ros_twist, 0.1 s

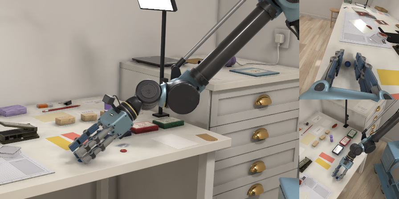R -11 808 31, -50 66 -57, 80 61 0, 40. Camera -1314 484 492, 97 10 -22, 11 -99 3

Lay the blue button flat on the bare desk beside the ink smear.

twist: {linear: {x: 0.003, y: 0.003, z: -0.005}, angular: {x: 0.02, y: 0.05, z: -0.01}}
gripper: {position: 0.030}
